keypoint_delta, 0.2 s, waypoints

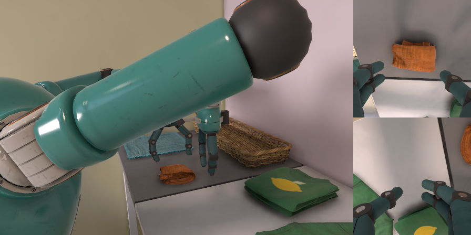R 66 276 611, -1 100 0, -5 0 100, 30, tips 0 -24 146, 12 23 147, -12 23 147. L -31 316 794, 7 98 -21, 95 0 31, 90, tips 0 55 146, 12 -53 146, -12 -53 147. Base. Camera 1181, -1 24 97, 100 6 0

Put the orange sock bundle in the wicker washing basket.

R500500500t500500500i500501500m500500500 L502525498496500495505500498t500499499i500500500m500500500 B500500500
